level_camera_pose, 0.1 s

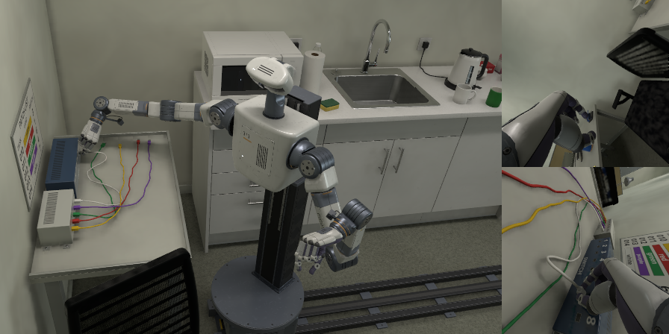R -650 1244 1812, -53 83 -14, 22 -2 -97, 2, tips 16 35 124, 16 58 125, 7 45 62, -10 43 56, -22 41 51. L 246 1027 971, -23 78 -57, 91 39 16, 15, tips 15 -26 124, 15 -69 125, 6 -44 74, -10 -41 66, -22 -39 59. Base. Camera 1303, 5 57 82, 100 -8 0
R337811703447583486522498403002t500500500i500500500m500500500r500500500l500500500 L561757493477578443591539516015t500500500i500500500m500500500r500500500l500500500 B500500500

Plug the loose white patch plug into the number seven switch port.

R338811703447583486522498403000t503523491i504478490l501499501 Ll501500500
